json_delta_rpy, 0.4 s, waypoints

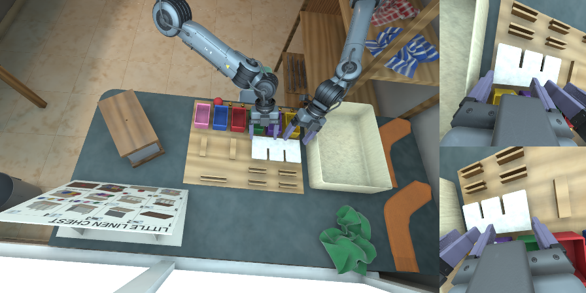R 305 199 71, 35 28 -89, 24 -95 -20, 80. L 273 325 72, 44 -9 -89, 24 -95 21, 80. Base. Camera 707 102 796, -38 -6 -92, -32 94 7

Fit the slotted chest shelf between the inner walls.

{"right": {"position": {"x": 0.3, "y": -0.7, "z": -2.6}, "rotation": {"roll": 0.1, "pitch": 0.0, "yaw": 0.1}}, "left": {"position": {"x": -1.2, "y": 0.4, "z": -3.4}, "rotation": {"roll": 0.1, "pitch": 0.1, "yaw": 0.1}}, "base": {"forward": 0.0, "left": -0.2, "turn_left": 0.0}}
